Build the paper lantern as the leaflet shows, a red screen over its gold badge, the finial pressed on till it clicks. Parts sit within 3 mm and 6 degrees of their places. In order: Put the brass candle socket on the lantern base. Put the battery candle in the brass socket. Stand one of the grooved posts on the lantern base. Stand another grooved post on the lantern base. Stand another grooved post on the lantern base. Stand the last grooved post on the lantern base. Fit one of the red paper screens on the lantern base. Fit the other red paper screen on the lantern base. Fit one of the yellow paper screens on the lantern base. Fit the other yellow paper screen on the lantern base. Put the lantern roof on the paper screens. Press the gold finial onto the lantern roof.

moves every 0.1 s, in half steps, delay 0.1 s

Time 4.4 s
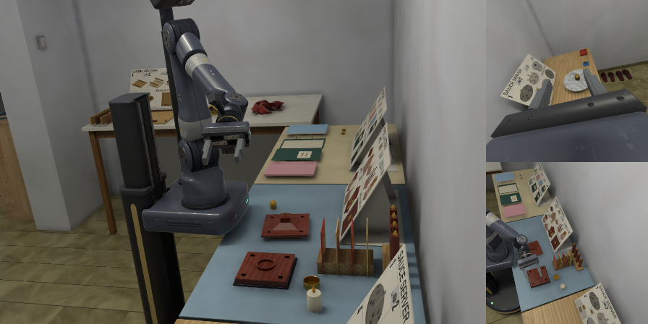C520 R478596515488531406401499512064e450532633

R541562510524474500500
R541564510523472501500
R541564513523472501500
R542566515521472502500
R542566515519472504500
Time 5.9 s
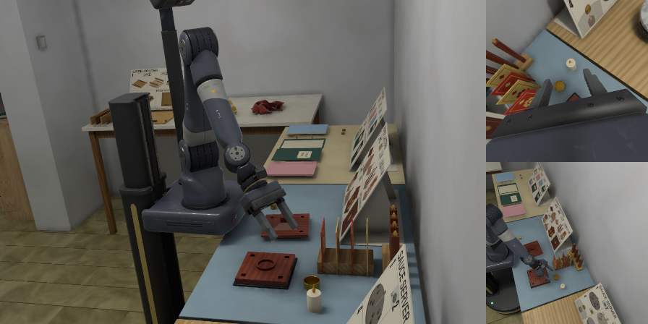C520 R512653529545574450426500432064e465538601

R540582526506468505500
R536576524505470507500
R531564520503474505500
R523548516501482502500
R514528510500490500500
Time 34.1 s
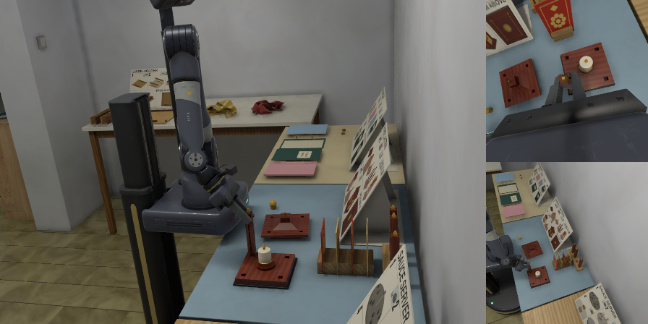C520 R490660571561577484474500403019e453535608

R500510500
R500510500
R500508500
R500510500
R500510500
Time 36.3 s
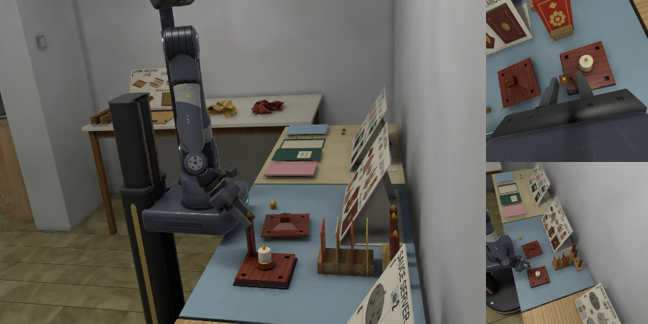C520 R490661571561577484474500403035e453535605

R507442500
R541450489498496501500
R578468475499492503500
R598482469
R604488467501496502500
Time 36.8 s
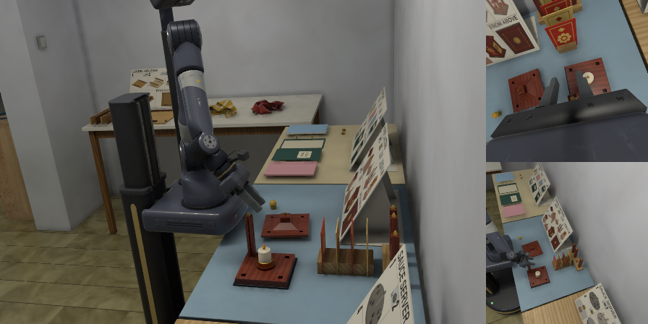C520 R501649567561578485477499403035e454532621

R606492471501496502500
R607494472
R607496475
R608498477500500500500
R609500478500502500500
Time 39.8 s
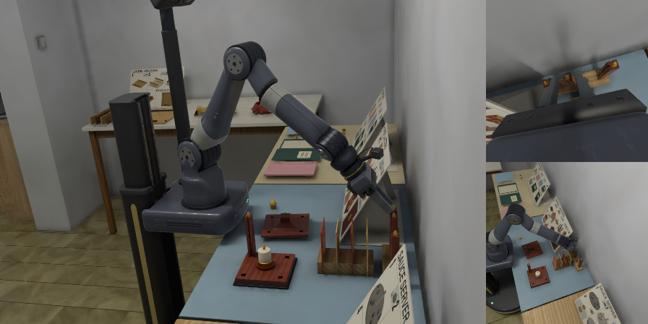C520 R584652550561577483475499403035e497551597

R509544499
R502536499
R498526501
R498518501
R498510501
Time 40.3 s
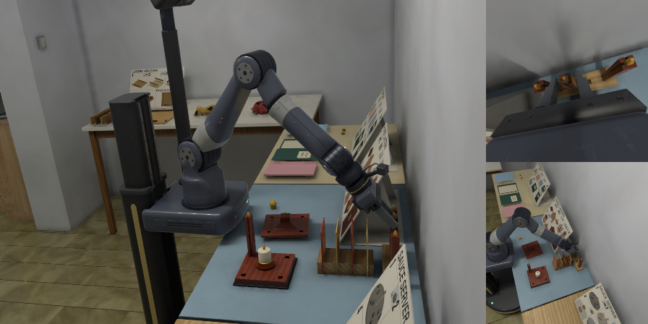C520 R587662550561577484475500403035e502556593

hold
R497498499
hold
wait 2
R498498501500500500465
hold
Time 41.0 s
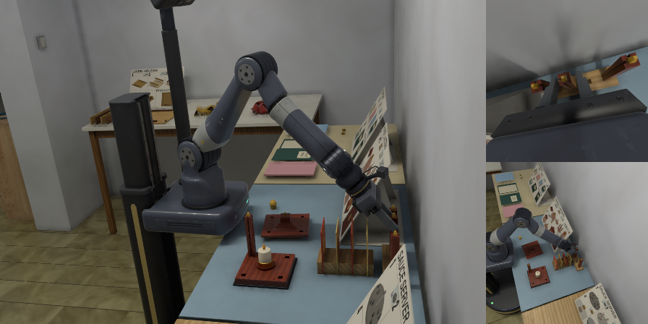C520 R587664550561577484475500403035e503557593

hold
hold
hold
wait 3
R497478499
R496454498
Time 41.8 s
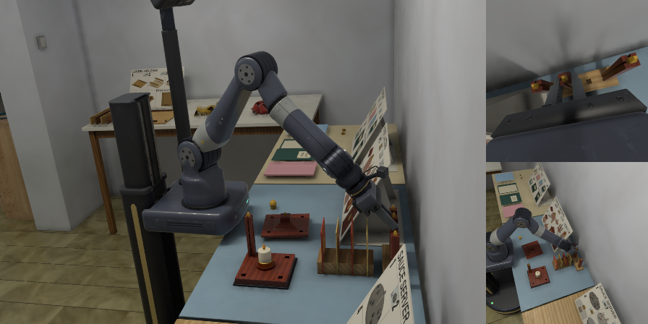C520 R587663550561577484475500403020e503557593

R485428489499500498500
R472410478498500494500
R462402470497500492500
R456402465497500492500
R447408461497502492500
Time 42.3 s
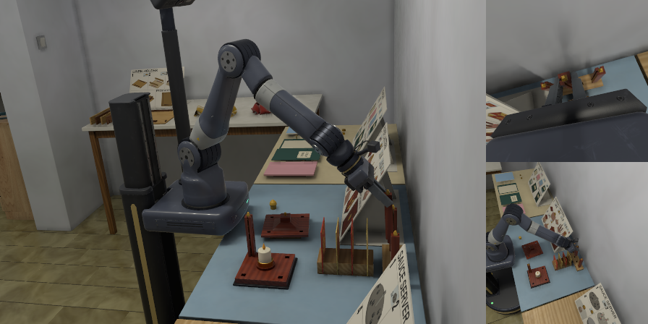C520 R581642544565574483475500403020e492548597

R439418462496502491500
R423438463495500493500
R408464466
R400496474
R398524483501500504500
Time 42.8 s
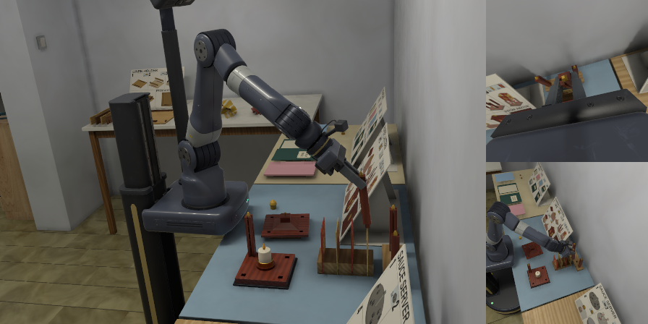C520 R563626535568570481474498403020e476540601

R399542487503498508500
R402550492506498508500
R405556495505500507500
R406558497503500508500
R406562497502502506500
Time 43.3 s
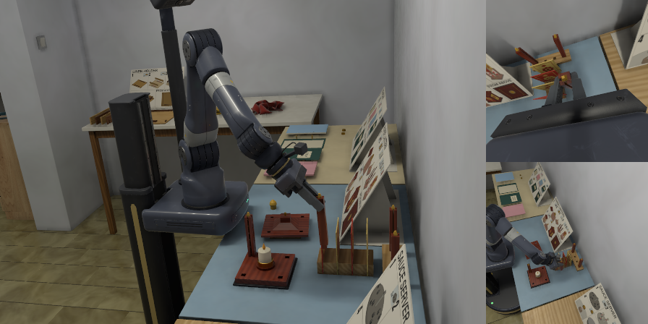C520 R533638532565574483475500403020e468539599

R412562495501502504500
R422560496501502504500
R440554498501502504500
R464544501
R483532500
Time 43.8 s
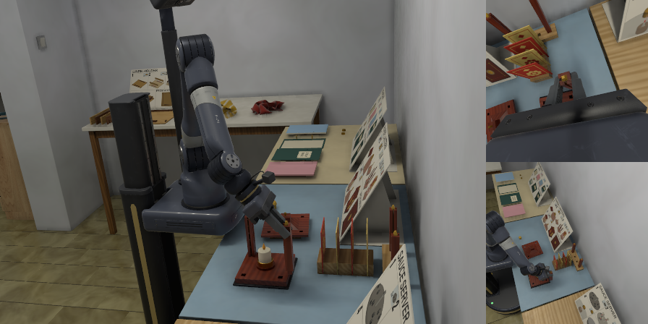C520 R513654531562577483474500404020e463541591

R493516500
R498504501
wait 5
R501500502
hold
hold
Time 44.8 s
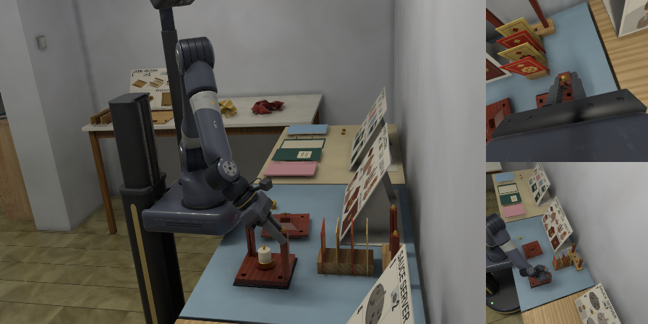C520 R512657531561577483473500404019e463543588

R500498500
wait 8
R494500512
R489500522
R484500530
R482502534
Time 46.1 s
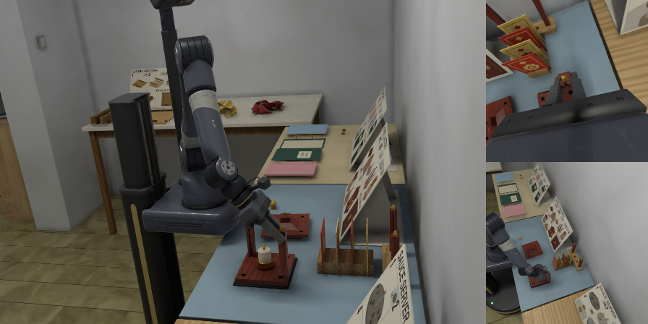C520 R510657534561577483473500404019e462542590

R485504525
R490506514
R496506505
hold
hold
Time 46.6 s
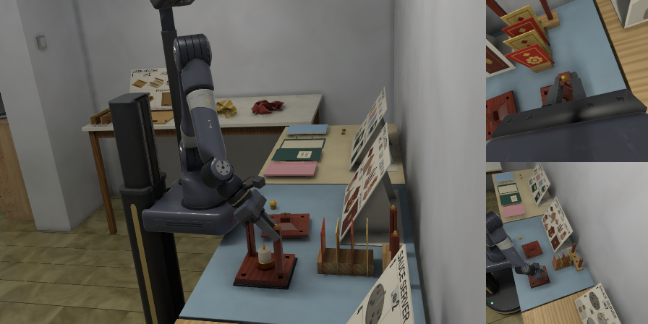C520 R507658539561577483473500404019e461541592

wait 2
R500502500
R500504500500502500500
R498506501
R499508503
R500508500
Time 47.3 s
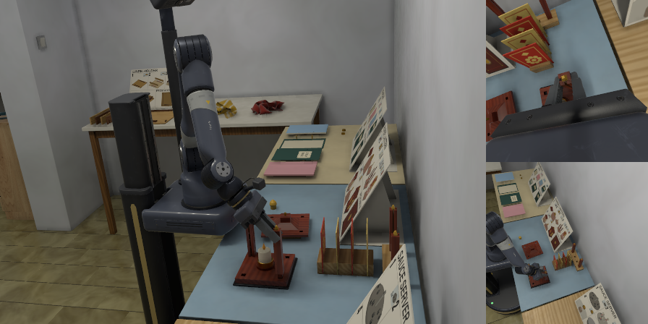C520 R507660539561577483473500404019e461541591

R500508500
R501510502
R501510502
R500508500
R500508500
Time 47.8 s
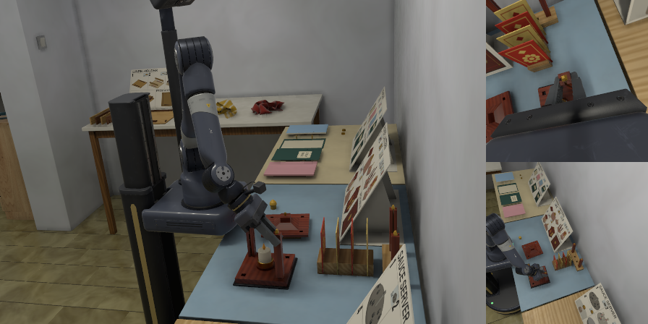C520 R507662539561577482473500404019e462542588

R500508500
R500506500
R501500502
hold
hold
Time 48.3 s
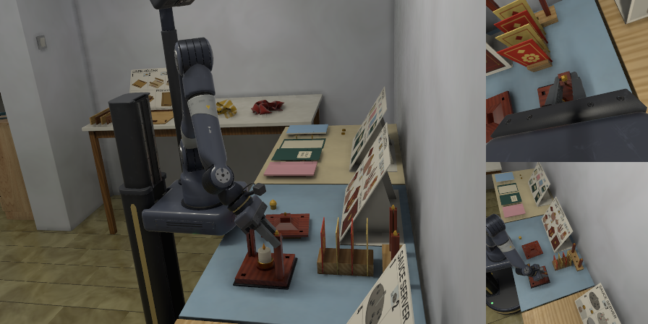C520 R507663539561577482473500404019e462543587

hold
R500500500
hold
R500500500500500500516
hold
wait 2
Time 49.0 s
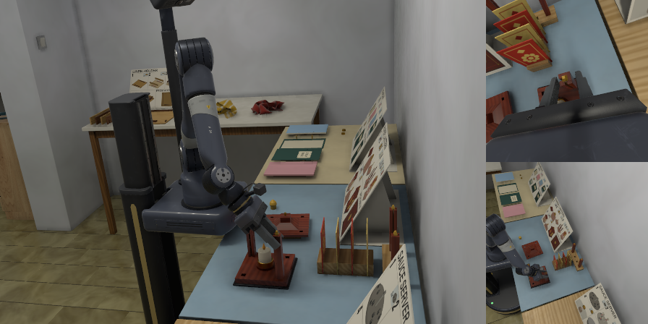C520 R508663539561577483473500404035e462543587

hold
hold
hold
hold
hold
R499480503
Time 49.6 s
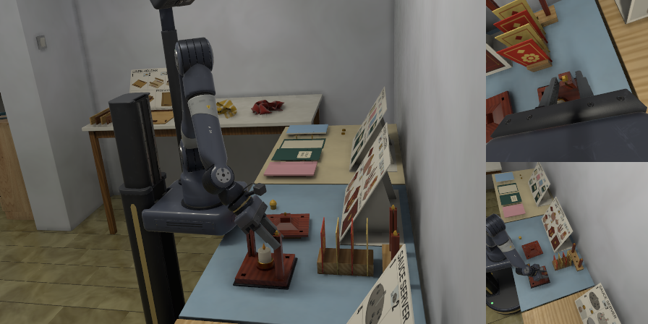C520 R508663539561577483473500404035e462543587

R501460502
R509442499500498500500
R523438494
R556456486501496502500
R585478478501494502500
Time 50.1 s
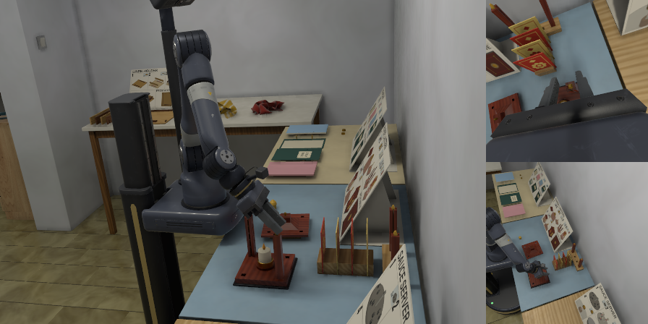C520 R511651538561577483474500404035e461539597

R597492475501496502500
R598494476501498502500
R600496480500498500500
R600498482
R599500485
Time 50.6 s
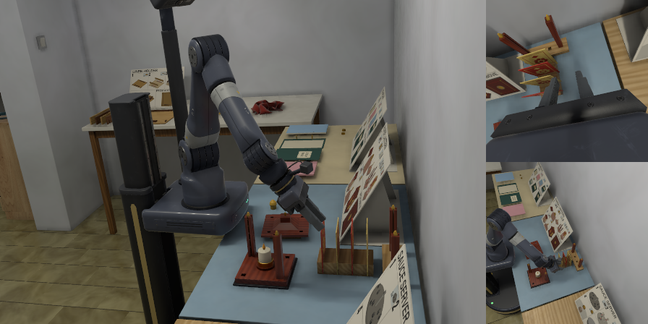C520 R536649532560579486477500403035e472542592

R602500486501500497500
R599500488
R595500490
R588500493498502497500
R571500494
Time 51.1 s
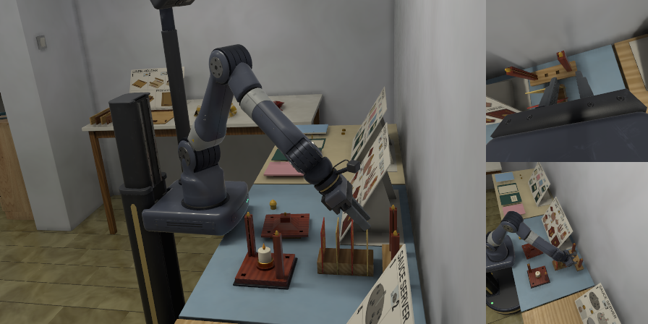C520 R566649528561578486477501403035e486550587

R551498496499502498500
R532498500499502498500
R513498501
hold
hold
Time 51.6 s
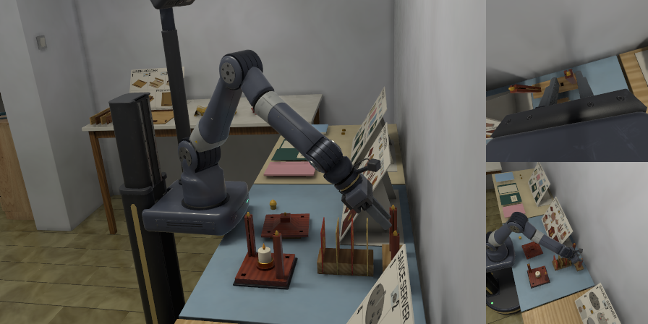C520 R576650527562577484475500403035e493554586

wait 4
R497498499
hold
hold
hold
R511506498
R520516494
R523534494
R518546495
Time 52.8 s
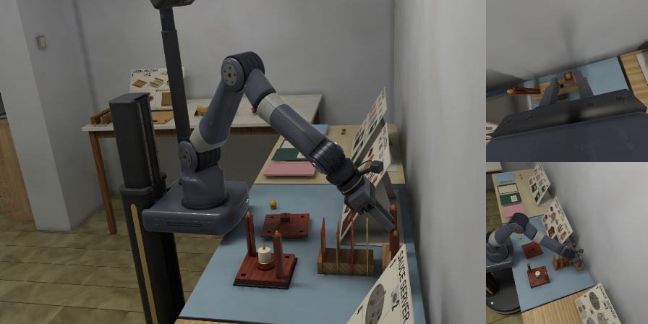C520 R578651526562577484476500403035e495556585

R511546498
R503536501
R500526500
R498520501
R497510499
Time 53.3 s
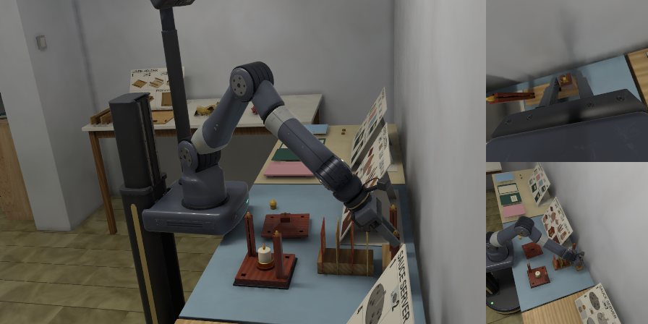C520 R581662526562577484475500403035e499562581

hold
hold
hold
R498498501500500500465
hold
hold
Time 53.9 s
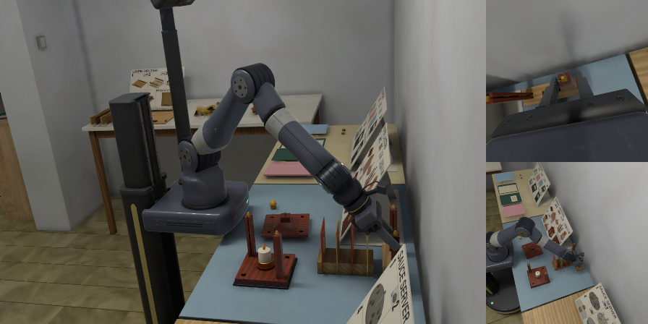C520 R581664525562577484475500403032e500563580

hold
hold
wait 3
R497478502
R488460501
R452462497501500502500
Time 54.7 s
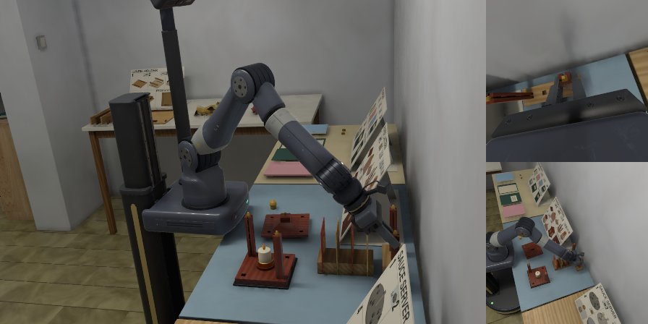C520 R581662525562577484475500403020e499562581

R412476493
R392482492501500502500
R391486493
R391486493
R390486496
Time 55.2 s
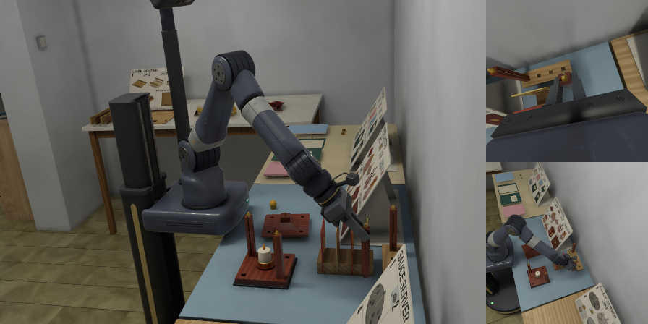C520 R562656524561578485475501403020e486553583

R390488498500502500500
R391488500
R391488500499502498500
R392488502499504498500
R391488507497504499500
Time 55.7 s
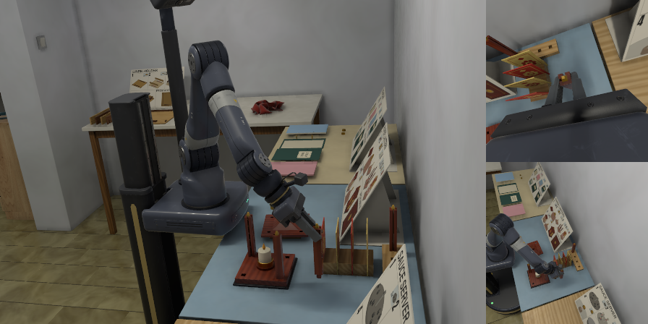C520 R529652523561577484474500403020e470545586

R393490513497502499500
R393496525497502499500
R398504536
R407510552500500500500
R416518565
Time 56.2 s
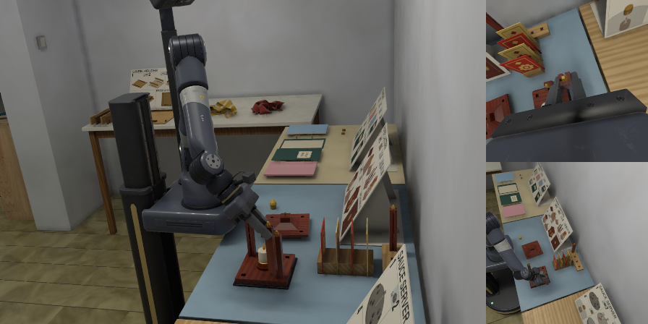C520 R500650528562576480471498404020e457540592

R433522568504498502500
R448524562
R467524544502498503500
R482520527501498502500
R494512512
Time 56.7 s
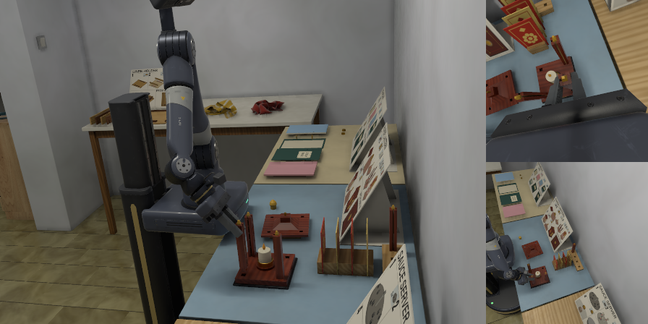C520 R483656544562577482472500404020e450538597

hold
hold
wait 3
R503500501
hold
hold
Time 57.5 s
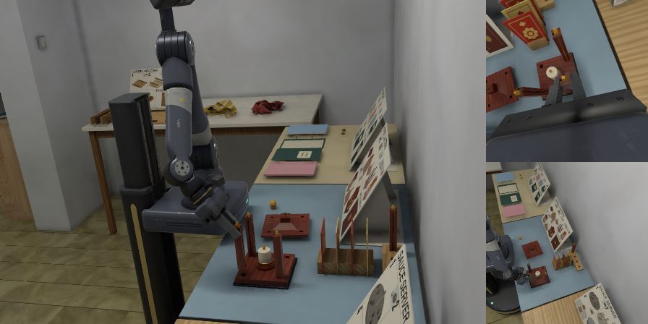C520 R482657546561577483473500404020e449538596

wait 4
R500502500
R502504499
R502506499
R500508500
R500510500
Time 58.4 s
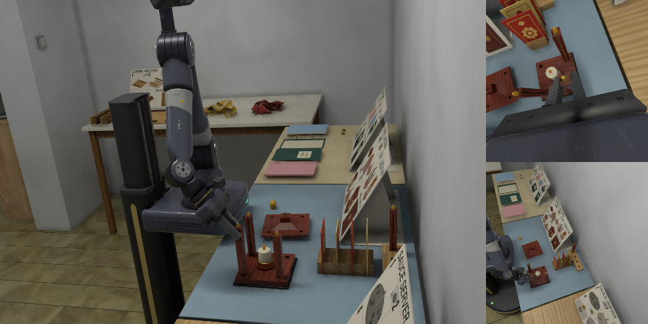C520 R483659546561577483473500404020e449539595

R500510500
R500510500
R500510500
R500510500
R500510500
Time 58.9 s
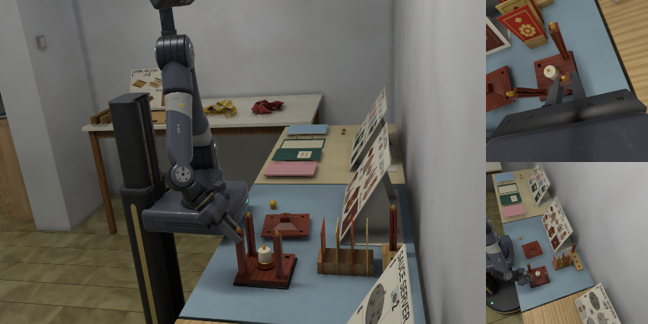C520 R483662546561577483473500404020e449540592

R500508500
R500508500
R500508500
R500500500
hold
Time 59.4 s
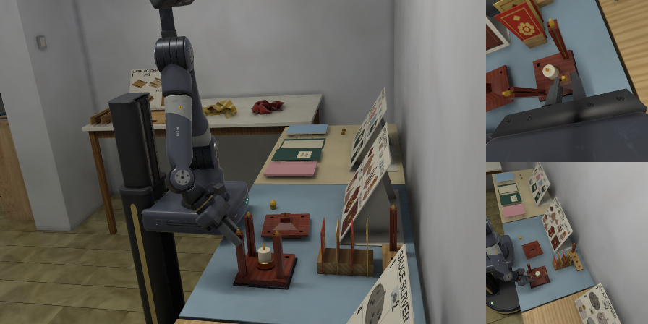C520 R482663546562577483473500404020e449541590

hold
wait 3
R501500502500500500516
hold
hold
hold
